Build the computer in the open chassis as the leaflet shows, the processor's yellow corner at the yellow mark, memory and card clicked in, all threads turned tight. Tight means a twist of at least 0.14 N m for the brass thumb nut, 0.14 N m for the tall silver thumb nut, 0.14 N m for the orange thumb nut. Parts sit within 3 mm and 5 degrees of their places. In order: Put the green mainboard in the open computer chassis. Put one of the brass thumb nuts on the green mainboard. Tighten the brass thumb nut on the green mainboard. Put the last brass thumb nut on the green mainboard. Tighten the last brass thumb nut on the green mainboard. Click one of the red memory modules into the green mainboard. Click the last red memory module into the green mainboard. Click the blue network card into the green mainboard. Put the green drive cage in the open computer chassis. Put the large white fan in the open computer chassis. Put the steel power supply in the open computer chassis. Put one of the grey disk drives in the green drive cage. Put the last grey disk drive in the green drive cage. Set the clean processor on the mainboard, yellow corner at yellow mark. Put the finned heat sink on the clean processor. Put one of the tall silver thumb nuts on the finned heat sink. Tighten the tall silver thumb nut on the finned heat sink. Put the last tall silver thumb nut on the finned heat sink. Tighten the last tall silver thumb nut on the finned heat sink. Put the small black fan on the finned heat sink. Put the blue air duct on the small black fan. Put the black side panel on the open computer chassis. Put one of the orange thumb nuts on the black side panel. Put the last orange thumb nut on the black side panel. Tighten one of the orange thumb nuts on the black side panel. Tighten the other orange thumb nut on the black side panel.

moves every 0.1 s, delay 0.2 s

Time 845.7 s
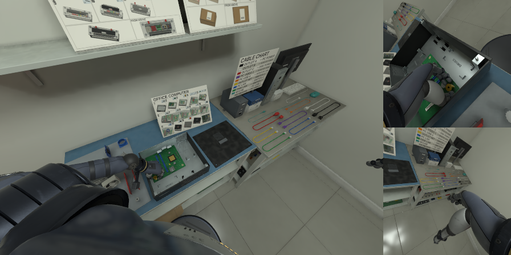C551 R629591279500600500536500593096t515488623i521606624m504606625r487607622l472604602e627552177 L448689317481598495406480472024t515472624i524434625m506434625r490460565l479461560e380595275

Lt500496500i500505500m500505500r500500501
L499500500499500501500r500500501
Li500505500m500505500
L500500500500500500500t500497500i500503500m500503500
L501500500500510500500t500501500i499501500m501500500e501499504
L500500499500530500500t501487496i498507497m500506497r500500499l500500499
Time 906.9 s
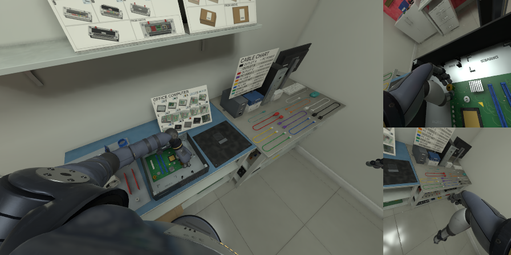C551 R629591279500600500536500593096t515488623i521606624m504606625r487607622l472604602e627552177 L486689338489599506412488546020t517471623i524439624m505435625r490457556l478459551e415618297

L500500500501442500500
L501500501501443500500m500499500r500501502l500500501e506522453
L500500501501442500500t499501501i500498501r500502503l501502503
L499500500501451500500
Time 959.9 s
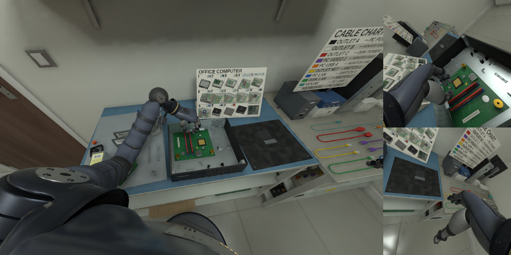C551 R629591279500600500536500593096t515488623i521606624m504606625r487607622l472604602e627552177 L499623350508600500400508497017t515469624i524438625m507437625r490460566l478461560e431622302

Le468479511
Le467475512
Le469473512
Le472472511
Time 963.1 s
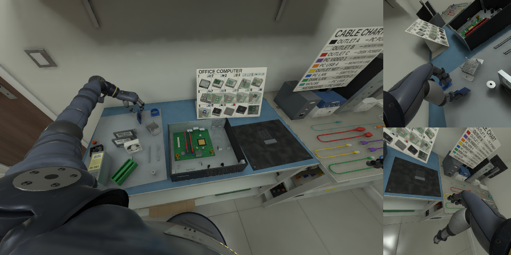C551 R629591279500600500536500593096t515488623i521606624m504606625r487607622l472604602e627552177 L418631394511599502403511479025t515473624i524434625m506433625r490460566l478461560e399585315

L500500500
hold
hold
hold
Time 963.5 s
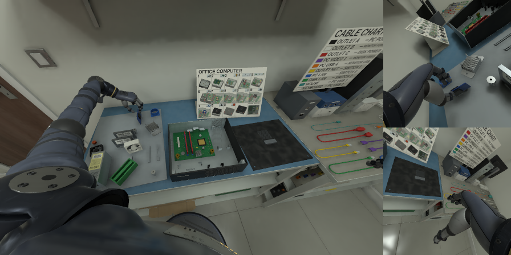C551 R629591279500600500536500593096t515488623i521606624m504606625r487607622l472604602e627552177 L417632395511599503403511479025t515473624i524434625m506433625r490460566l478461560e399585316

hold
L500502500
L500504500
L500509500
L500514500500500499500
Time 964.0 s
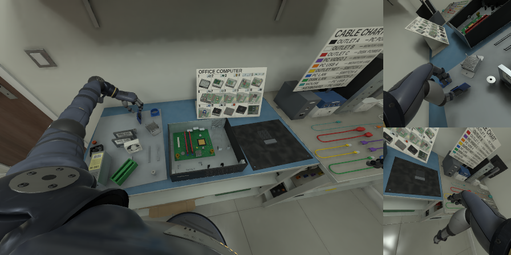C551 R629591279500600500536500593096t515488623i521606624m504606625r487607622l472604602e627552177 L417633395510599503403511479025t515473624i524434625m506433625r490460566l478461560e399585316

L500517500
L500517500
L500512500
L500507500
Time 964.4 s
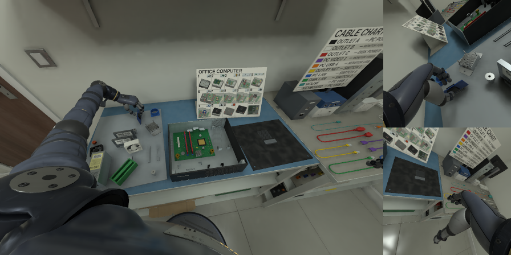C551 R629591279500600500536500593096t515488623i521606624m504606625r487607622l472604602e627552177 L417639395512599503403512479025t515473624i524434625m506433625r490460566l478461560e402587316

hold
hold
hold
Lt500496500i500504500m500504500
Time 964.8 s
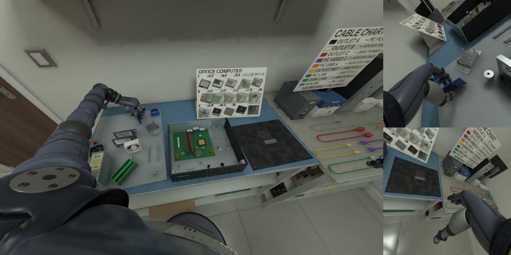C551 R629591279500600500536500593096t515488623i521606624m504606625r487607622l472604602e627552177 L417641395511599503403512479025t515473624i524434625m506433625r490460566l478461560e402587317

L500500500500499500500
Lt500496500i500504500m500504500
L500500500500500500500t500497500i500504500m500504500
Lt500497500i500504500m500504500
Lt500497500i500505500m500504500
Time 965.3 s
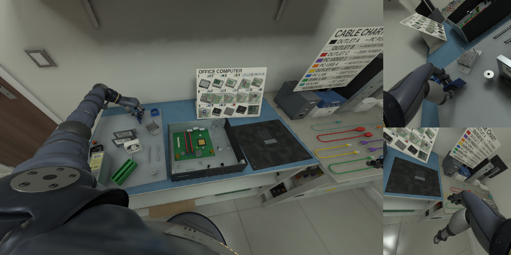C551 R629591279500600500536500593096t515488623i521606624m504606625r487607622l472604602e627552177 L417641395511599503403512478016t515469624i524438625m506438625r490460566l478461560e402588317

Lt500497500i500505500m500505500
L500499500t500499500i499501500m500501500
L500498500t501493498i499502499m500502499r500500499l501500499
L500495499t501488496i499503498m500503497r500500497l501500497
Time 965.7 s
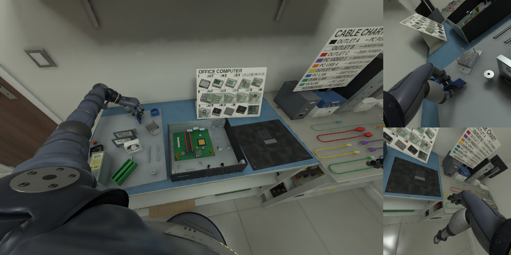C551 R629591279500600500536500593096t515488623i521606624m504606625r487607622l472604602e627552177 L417641395511599503403512479012t515468625i524442626m506442626r490460566l478461560e402588317

L503488497t501487496i499505498m500505497e490495494
L507480495t501488496i499507498m500506497r500500497l501500497e486494491
L514474490500500501500r500500497l501499497
L522471485500501501500
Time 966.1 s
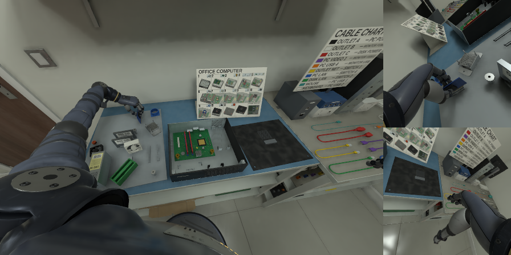C551 R629591279500600500536500593096t515488623i521606624m504606625r487607622l472604602e627552177 L419636394511599503403511479010t515466624i524441625m506441625r490460563l479461557e399586314

L530472480r500500497l500500498
L536476475499501501500r500499497l500500498
L540482472499501501500
L542486472500502501500
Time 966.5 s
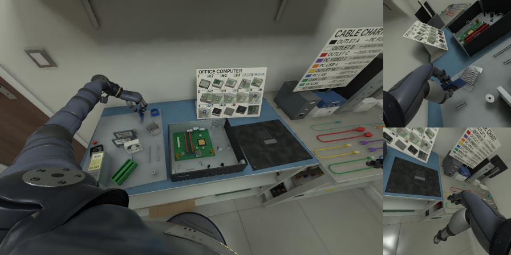C551 R629591279500600500536500593096t515488623i521606624m504606625r487607622l472604602e627552177 L431625386509600502403509480010t515466624i524442625m506441625r490460559l479460554e390584306

L543489471r500499498l500499499
L543490471499501501500
L544491471499501501500e497496499
L544491471r500499499l500499499
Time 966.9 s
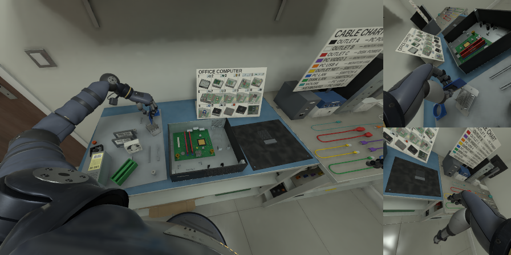C551 R629591279500600500536500593096t515488623i521606624m504606625r487607622l472604602e627552177 L450620373507600501402507482010t515466624i524442625m506441625r490459557l478459552e386583302

L543494471500501501500
L542499472500502501500
L538508475
L533518478499501500500
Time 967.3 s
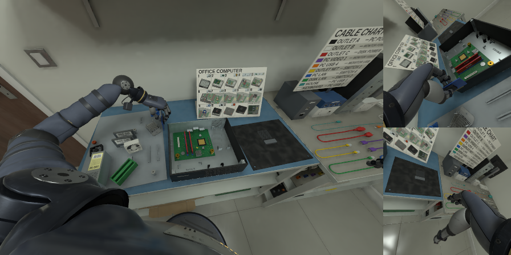C551 R629591279500600500536500593096t515488623i521606624m504606625r487607622l472604602e627552177 L468617361504600501401505483010t515466624i524442625m506441625r490458556l478458551e388583304

L526528482499501501500
L519533487
L512531492
L506525495
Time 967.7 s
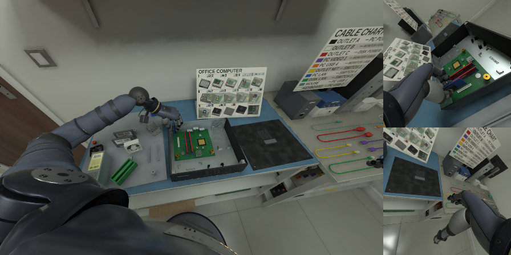C551 R629591279500600500536500593096t515488623i521606624m504606625r487607622l472604602e627552177 L480628353503600500401503484010t515466624i524442625m506441625r490458556l478458551e392591304

L502516498
L500508500
L500503500
hold
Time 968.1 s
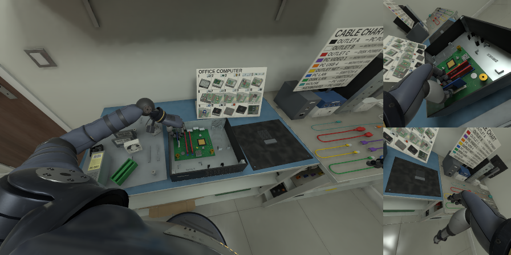C551 R629591279500600500536500593096t515488623i521606624m504606625r487607622l472604602e627552177 L482636352504600500401504484010t515466624i524442625m506441625r490458556l478458551e393594303

hold
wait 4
L500501501
L500503501499500500500
L500505500
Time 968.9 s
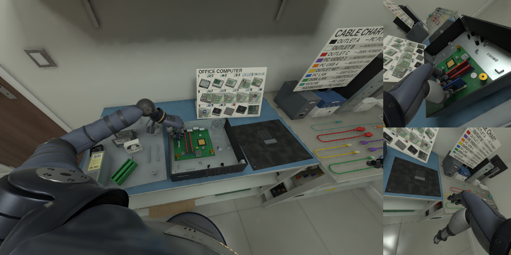C551 R629591279500600500536500593096t515488623i521606624m504606625r487607622l472604602e627552177 L482636352504600501401504484010t515466624i524442625m506441625r490458556l478458551e393594303

L500506500
L500505500
L500504500500499501500
hold
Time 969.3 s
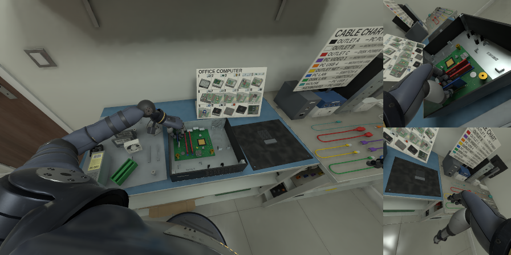C551 R629591279500600500536500593096t515488623i521606624m504606625r487607622l472604602e627552177 L482638352504600500401504484010t515466624i524442625m506441625r490458556l478458551e394595303

hold
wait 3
L499502500
Lt503479493i498511496m499510496
L499504500t505466484i496518492m499517492r500499501l501500501
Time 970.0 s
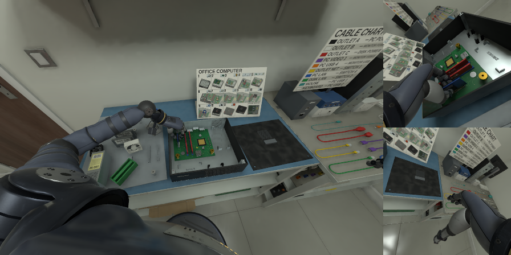C551 R629591279500600500536500593096t515488623i521606624m504606625r487607622l472604602e627552177 L482639352503600500401503484009t515466624i524442625m506441625r490458556l478458551e394595303

L499506500t506462480i496520490m499519490r500499500
L499508500i496521490m498519490l501500500
L499511499i495520491l500500499
L499512499t506462480i494519492m501518491
L499512501i501521490r499500499
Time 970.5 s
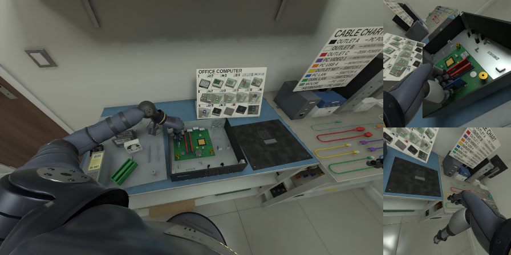C551 R629591280500600500536500593096t515488623i521606624m504606625r487607622l472604602e627552177 L482639352503600500401503484008t514465624i522443625m505442625r490457557l479458552e394595303

L498510502t507462480i503520491m500519490
L499507501
L499504500
L499500499
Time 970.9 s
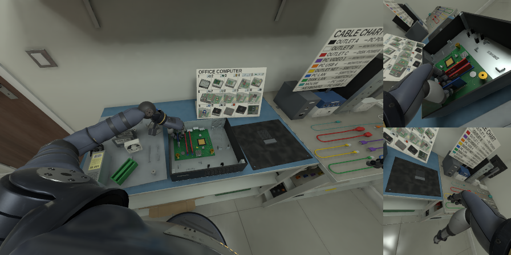C551 R629591280500600500536500593096t515488623i521606624m504606625r487607622l472604602e627552177 L482639353503600501401504484007t516465624i525443625m504442625r490457556l478458551e394595303

L499497499
L499496499
L499496499
hold
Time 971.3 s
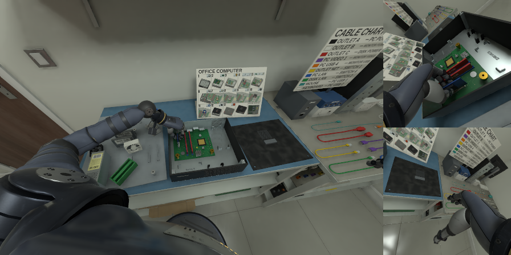C551 R629591279500600500536500593096t515488623i521606624m504606625r487607622l472604602e627552176 L482639352503600500401502484008t516465624i527443625m503442625r490457556l478458551e394595303

L499496499
hold
Lt503470487i494515494m502516492
Lt501489497i498505499m501505498
Lt500501500i501500500m499499500
L499496499t500502500i502499500m497499500
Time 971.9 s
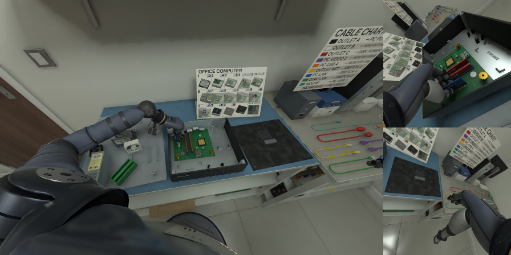C551 R629591279500600500536500593096t515488623i521606624m504606625r487607622l472604602e627552176 L482639352503600500401503484009t516465624i525442626m507441626r490457556l478458551e394595303

Lt500503499i501498499m499498499
L499496500t500504500i500497499m499497499
L499495500t500506500i500493499m500493499r500500503l500501504
L500492500i497493500m502494500r500501504l500501503
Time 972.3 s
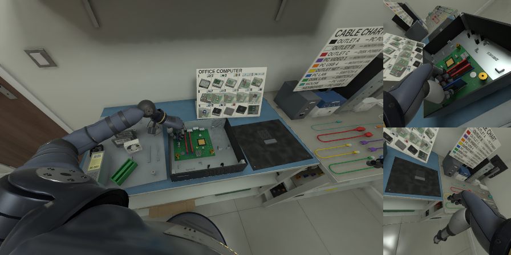C551 R629591279500600500536500593096t515488623i521606624m504606625r487607622l472604602e627552177 L482638352503600500401503484015t516469624i528439625m504438625r490457556l478458551e394595303

L500490500t499502500i497496500m502497500r500502507l501502506
L500491500m502500500l500501503
L500493499i499501500m501501500r500500503l500500503
L500496500r500500502l500500502
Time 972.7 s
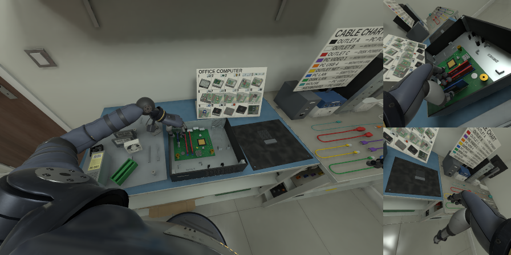C551 R629591279500600500536500593096t515488623i521606624m504606625r487607622l472604602e627552177 L482634352503600500401503484025t515473624i525433625m505433625r490459563l478461556e393593304

Lr500500502
hold
Lr500500501l501500501
Lr500501501
R500497500e500496500 L500497499e500497500
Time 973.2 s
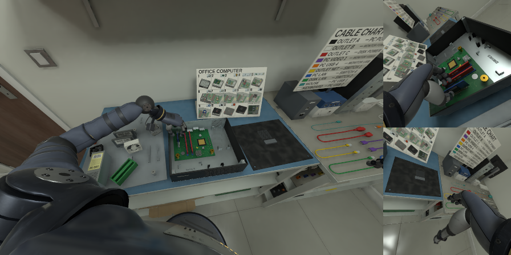C551 R629591279500600500536500593096t515488623i521606624m504606625r487607622l472604602e627552177 L482633352503600500401503484024t515473624i524434625m506434625r490459565l478461559e393593304

R500491500e500491500 L500491500e500491500
R500486500e500485500 L500485500e500485500
R500481500e500481500 L500481500e500481500
R500476499e500480500 L500476499e500479501
R500476500e500481500 L500476500e500479501
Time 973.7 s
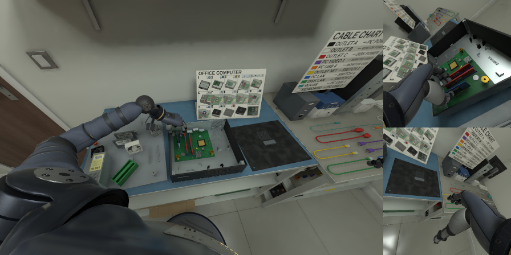C551 R629591279500600500536500593096t515488623i521606624m504606625r487607622l472604602e627550177 L482633352503600500401503484024t515473624i524434625m506434625r490460566l479461559e393592304

R500477500e500481501 L500478500e500480501
R500480500e500481500 L500481500e500481500
R500481500e500481500 L500481500e500481500
R500481500e500481500 L500481500e500481500
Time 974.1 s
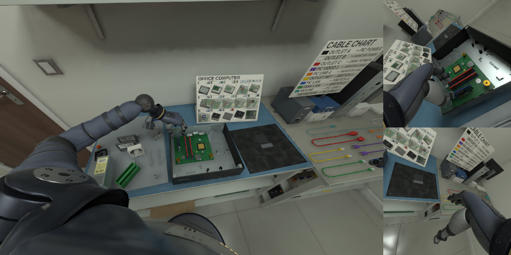C551 R629589279500600500536500593096t515488623i521606624m504606625r487607622l472604602e627550177 L482631352503600500401503484024t515473624i524434625m506434625r490460566l479461559e393591304

R500482500e500481500 L500482500e500481500
R500481500e500481500 L500481500e500481500
R500481500e500481500 L500481500e500481499
R500480500e500479500 L500480499e500480499
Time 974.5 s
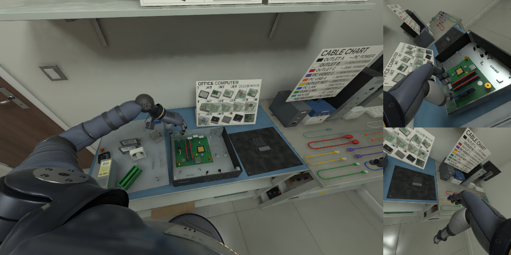C551 R629589279500600500536500593096t515488623i521606624m504606625r487607622l472604602e627550177 L482631352503600500401503484024t515473624i524434625m506434625r490460566l479461559e393591305

R500480500e500478500 L500480499e500479499
R499478500e500478500 L500477500e500478500
R500477500e500478500 L500477500e500478500
R500479500e500478500 L500478500e500478500
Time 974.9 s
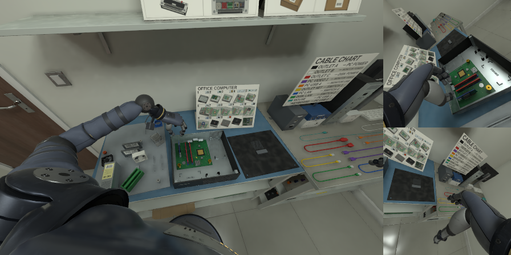C551 R629590279500600500536500593096t515488623i521606624m504606625r487607622l472604602e627551177 L482632352503600500401503484024t515473624i524434625m506434625r490460566l479461559e393591304

R500478500e500478500 L500479500e500478500
R500480500e500478499 L500480500e500479500
R500484500e499479499 L500485500e500481499
R500490499e499485499 L499491500e500487499
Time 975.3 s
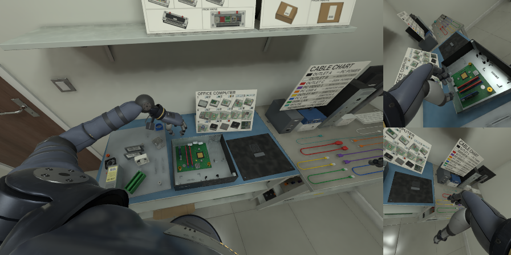C551 R629590280500600500536500593096t515488623i521606624m504606625r487607622l472604602e627550177 L482632352503600500401503484024t515473624i524434625m506434625r490460566l479461559e393592304

Le500494499
L500499500
hold
hold
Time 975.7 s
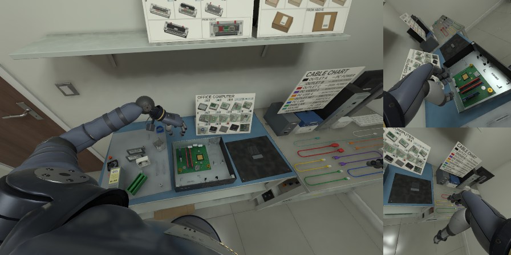C551 R629591279500600500536500593096t515488623i521606624m504606625r487607622l472604602e627551177 L482634352503600500401503484024t515473624i524434625m506434625r490460566l479461559e393593304

hold
L500499500e503506499
Le507515495
Le511521493
Le513523492
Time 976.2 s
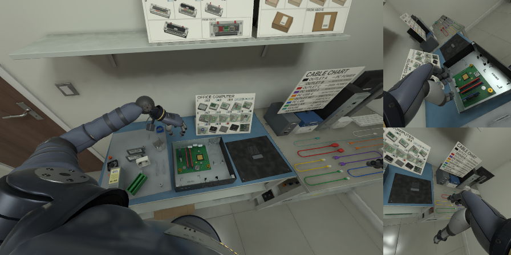C551 R629591279500600500536500593096t515488623i521606624m504606625r487607622l472604602e627551177 L482633352503600500401503484024t515473624i524434625m506434625r490460566l479461559e395596303

Le513521493
hold
hold
L499500500t500502500i499498500m500498500
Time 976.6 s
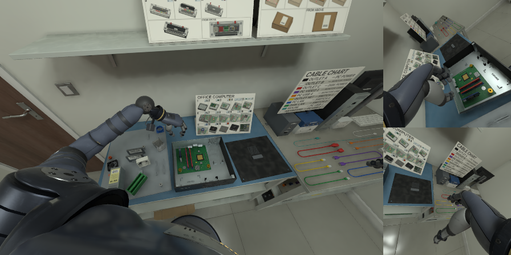C551 R629591279500600500536500593096t515488623i521606624m504606625r487607622l472604602e627551177 L482633352503600500401503484024t515473624i524434625m506434625r490460566l479461559e399604300

L496502499499496500500t500510500i499490500m500490500
L492506498499491501500t500517500i500483500m500483500
L485510497500484503500
L477514495499477504500
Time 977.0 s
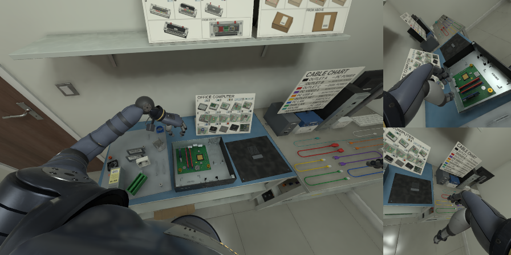C551 R629591279500600500536500593096t515488623i521606624m504606625r487607622l472604602e627551176 L481634352503600499402502479036t515478624i523428625m506428625r490460566l479461559e397604298

L470519492498471504500i500498500e480498471
L466522490497466505500e482501466
L464524488496464505500e486502465
L463524486496463505500e490505464
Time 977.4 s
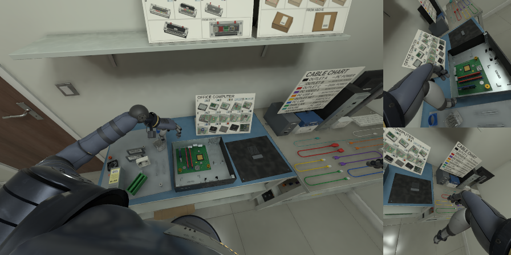C551 R629591279500600500536500593096t515488623i521606624m504606625r487607622l472604602e627551177 L470641349498600496416496445058t515490624i524417625m506416625r490460566l479461559e389603286

L463524483495463505500e495510462
L464524481495463504500
L464525479494463503500
L465525477494463502500
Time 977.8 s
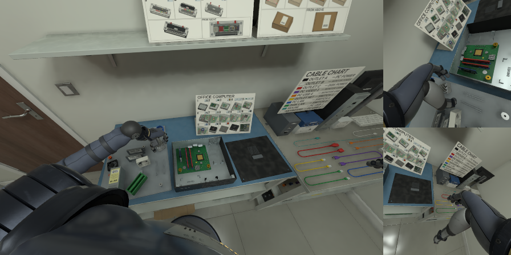C551 R629591279500600500536500593096t515488623i521606624m504606625r487607622l472604602e627551177 L454651342496599487458487410059t515490624i524417625m506416625r490460566l479461559e387606270

L466525474494463501500
L468525472493463501500
R500500500 L470525471493463500500
L473525471494463499500
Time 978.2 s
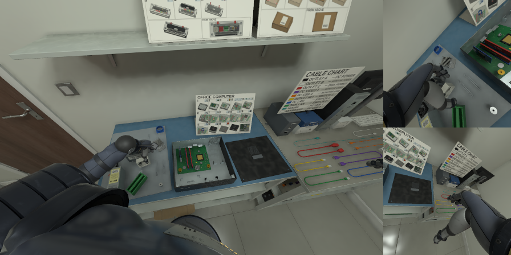C551 R629591279500600500536500593096t515488623i521606624m504606625r487607622l472604602e627551177 L439662332505598479512478403059t515490624i524417625m506416625r490460566l479461559e391612252

L475525469494463498500
L477524469494464497500
L481522472495468496500
L485519477496474497500e519505478
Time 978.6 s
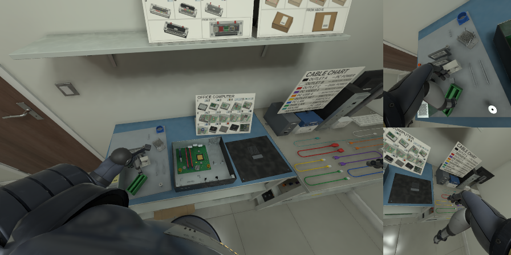C551 R629591279500600500536500593096t515488623i521606624m504606625r487607622l472604602e627551177 L428672319520595477560469426059t515490624i524417625m506416625r490460566l479461559e401617235

L490514484497481498500e512503486
L494508490499488499500
L498504495
L500501499500499500500
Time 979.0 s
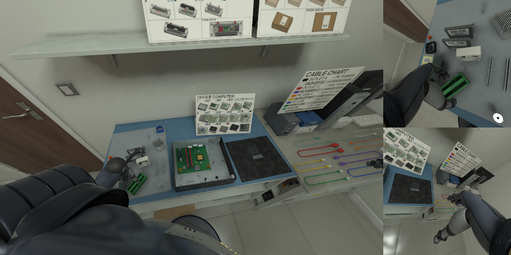C551 R629591279500600500536500593096t515488623i521606624m504606625r487607622l472604602e627551177 L423679310532593482580463453059t515490624i524417625m506416625r490460566l479461559e408619228

L500500500
hold
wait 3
L500502501499500500500
L500505501
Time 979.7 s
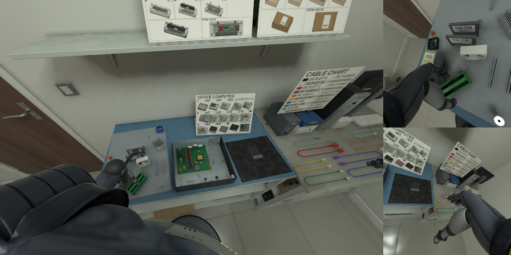C551 R629591279500600500536500593096t515488623i521606624m504606625r487607622l472604602e627551177 L422680309533593483581463455059t515490624i524417625m506416625r490460566l479461559e408619227

L500511500
L500517500
L500520500
L500520500
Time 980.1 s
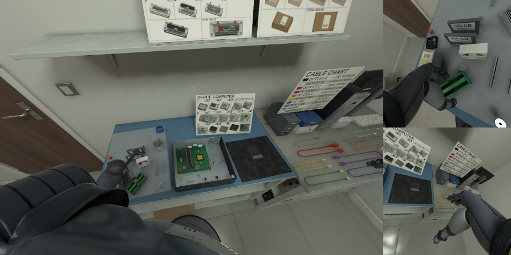C551 R629591279500600500536500593096t515488623i521606624m504606625r487607622l472604602e627551177 L422684310533593482581463455059t515490624i524417625m506416625r490460566l479461559e409620228

L500515500
L500508500
L500503500
hold
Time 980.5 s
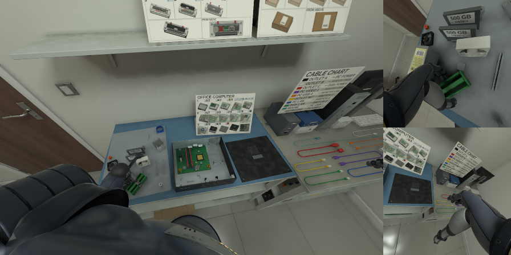C551 R629591279500600500536500593096t515488623i521606624m504606625r487607622l472604602e627551177 L422691310533593482581462455059t515490624i524417625m506416625r490460566l479461559e411621229

hold
Lt500495500i500504500m500504500
L500500500500499500500t500494500i500505500m500505500
Lt500494500i500505500m500505500
Lt500495500i500505500m500505500
Lt500501500i500505500m500505500
